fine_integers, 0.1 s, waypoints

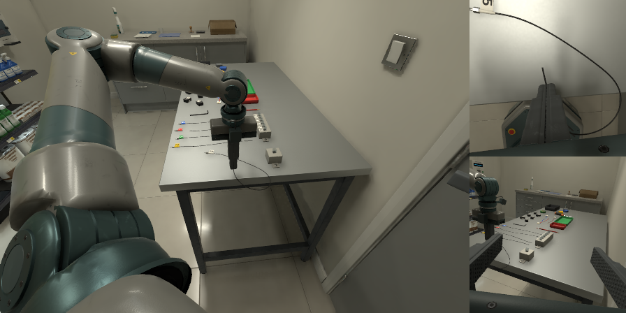R 565 -67 263, 31 94 -10, 95 -32 -6, 128. L 463 402 43, -1 0 -100, 80 -60 -1, 0. Camera 116 60 489, 55 53 -64, 69 -72 0
56544,-6702,26342,-15440,-10451,-13442,12800,46336,40216,4307,-28035,-14032,77,0

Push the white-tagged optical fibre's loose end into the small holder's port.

56525,-6713,26323,-15425,-10449,-13451,12800,47012,38963,4388,-29037,-10903,245,91
